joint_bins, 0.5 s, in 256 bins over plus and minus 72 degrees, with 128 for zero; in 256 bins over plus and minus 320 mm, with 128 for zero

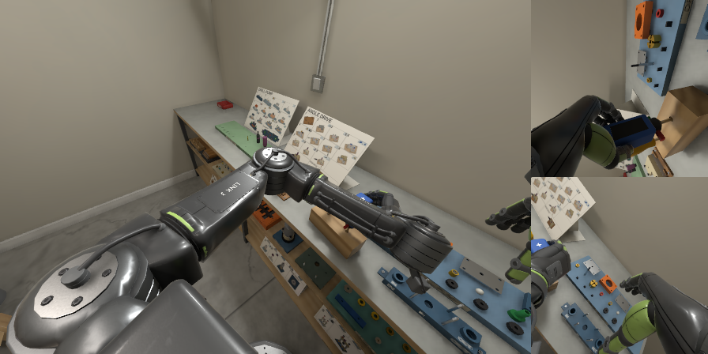R joints 92 52 -64 121 -110 98 -117, 458 -193 314, 0 0 -100, 100 0 0, 96, tips 15 -12 123, 21 106 124, 4 106 125, -13 107 122, -28 104 102. L joints 86 4 -96 97 27 -107 42, 523 15 188, 35 71 -61, -90 44 0, 36, tips 16 -21 124, 21 -71 126, 4 -71 125, -12 -70 122, -27 -69 109. Torso joints 459. Base. Head 36 40. Camera 95 48 597, 62 45 -64, 58 -81 0

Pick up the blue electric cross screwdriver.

128 128 128 128 128 128 128 255 128 128 128 128 128 128 128 128 128 128 128 128 128 128 128 136 129 134 130 135 125 124 56 127 128 128 128 128 128 128 128 128 128 128 128 128 128 128 128 128 128 128 128 128
